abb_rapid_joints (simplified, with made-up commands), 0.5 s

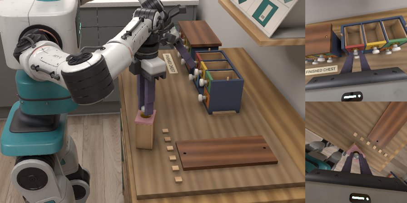R joints 117 64 -101 130 108 -93 -139, 331 -246 143, 0 0 -100, 41 -91 0, 25. L joints 98 31 -95 113 -119 82 -95, 537 93 121, 58 0 -82, 1 -100 0, 24. Torso joints 390. Base. Camera 225 -1178 724, 11 85 -51, 99 -12 2
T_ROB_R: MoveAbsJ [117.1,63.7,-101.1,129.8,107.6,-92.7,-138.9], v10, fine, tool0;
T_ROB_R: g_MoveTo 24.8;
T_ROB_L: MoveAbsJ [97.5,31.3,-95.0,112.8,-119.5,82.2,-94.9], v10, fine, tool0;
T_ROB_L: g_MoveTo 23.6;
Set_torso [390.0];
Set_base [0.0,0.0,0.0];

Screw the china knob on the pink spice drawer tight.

T_ROB_R: MoveAbsJ [117.5,63.9,-102.2,129.9,107.3,-92.2,-127.3], v10, fine, tool0;
T_ROB_R: g_MoveTo 0.0;
T_ROB_L: MoveAbsJ [97.5,31.1,-95.1,112.5,-119.8,82.0,-95.1], v10, fine, tool0;
T_ROB_L: g_MoveTo 0.0;
